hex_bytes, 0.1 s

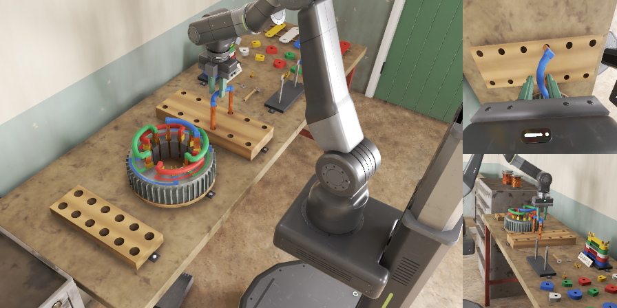R -9 741 1103, 0 100 0, 84 0 -54, 27. Base. Camera 891, 3 67 74, 100 -5 0

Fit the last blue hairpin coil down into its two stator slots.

800800800800800800CFF800800800
